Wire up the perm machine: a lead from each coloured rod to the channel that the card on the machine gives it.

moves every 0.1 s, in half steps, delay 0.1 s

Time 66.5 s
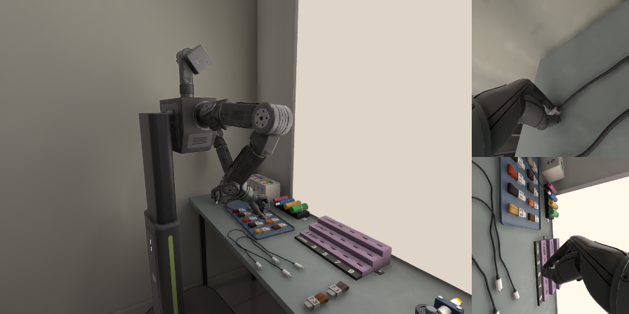C511 R530601468548582469555499584000t513533604i515542605m506537558r492534551l482534546e530505430 L472638603493598484592500461004t512474605i513451607m505463562r492466555l482467550e468535629

Li503516494m500500497l501500498
Lm500500497r500500498l501500498
Lr500500498
L500496497t502487496i503518494m500500497r500500498l500500498
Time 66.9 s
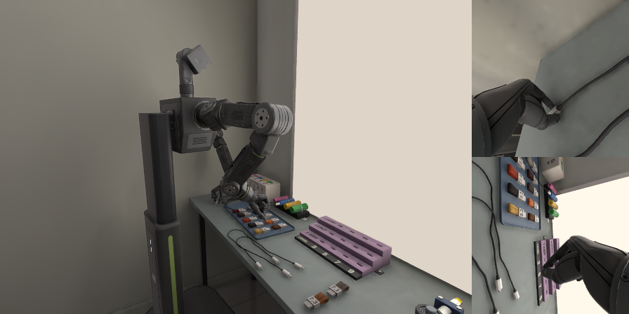C511 R530601468548582469555499584000t513533604i515542605m506537558r492534551l482534546e530505430 L472638603493598484592500461002t513472604i514450606m505463558r492466552l483467547e468535629

L502484490i503518493r500500498l500500498
L512458476t502486495m500500498r500500498
L522426462500496500500t503488496i498515494m500500498r500500498l500499498
L535402449501486506500t504492498i496510496m500500498r500499498
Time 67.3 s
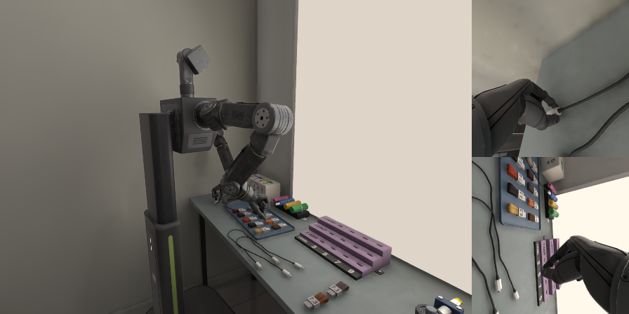C511 R531601468548582469555499584000t513533604i515542605m506537558r492534551l482534546e530505430 L473634601493598484592500462001t511472604i519453606m505463555r492467550l482467545e468533630

L550390442502470514500t506490497i497511495m500499498e531450495
L563392444501454523500t505487496l500499499e543446481
Rt500504499 L573402451499442526500t504485495i502513495r500499499e540458477
L580418458497434525500t502484495i502514495e537464475
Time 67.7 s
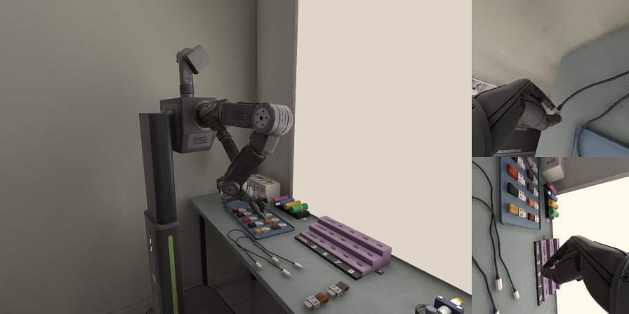C511 R530601468548582469555499584000t513533604i515542605m506537558r492534551l482534546e530505430 L482617592488598484597508479004t514473605i514452606m505462553r492466548l482466543e473525629

L582434467495428521500t501484495i502515495e525476481
L581448471493424517500i502516494r500499499l500499500e518486485
L581460478492420511500
L579472484494420508500
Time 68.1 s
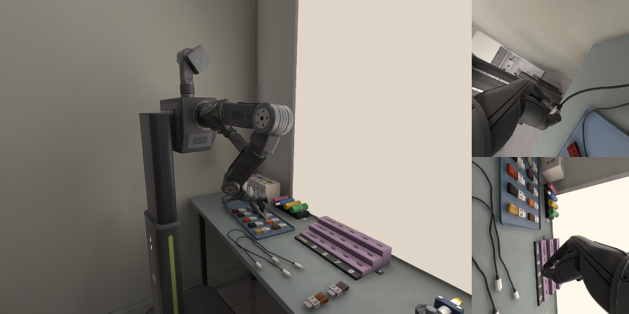C511 R531601468548582469555499584000t512533604i515542605m506537558r492534551l482534546e530505430 L496606585485596476596520519003t515472605i514451606m505462553r492465547l482465543e478519626

L578480489495418504500
L576488489497418500500
L575496491498418499500
L573502493501418498500
